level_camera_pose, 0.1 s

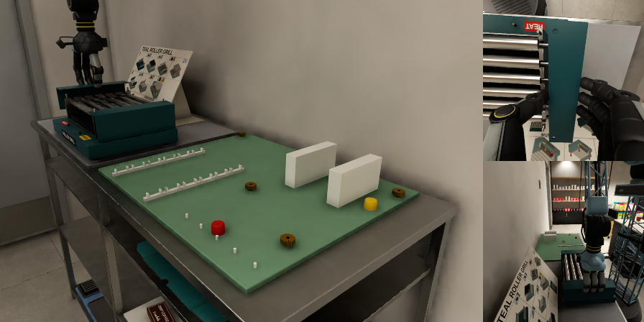R -532 212 1355, 0 100 0, -62 0 78, 51, tips 0 -38 176, 30 37 178, 0 37 178, -30 37 178. Base. Camera 384, 0 36 93, 100 0 0
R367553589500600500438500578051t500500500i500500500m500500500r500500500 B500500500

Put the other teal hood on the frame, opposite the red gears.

R367553588500600500438500578036t500511497i500494499m500494498r500493499
